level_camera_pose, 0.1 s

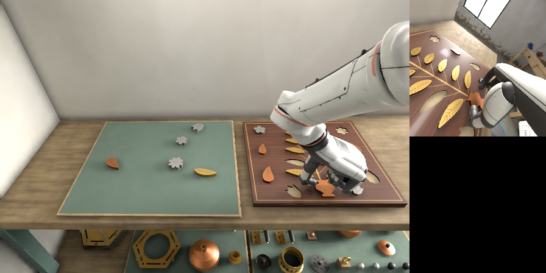R 314 568 453, 1 100 1, 100 -1 -6, 32, tips 22 29 162, 23 100 157, 9 64 89, -14 61 80, -31 59 72. Base. Camera 605, -2 65 76, 100 4 0
R579642363501600501600499494032t500500500i500500500m500500500r500500500l500500500 B500500500

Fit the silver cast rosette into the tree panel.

R574639364501600503600500496034t498500499i499504505m500499508r500500505l501496504
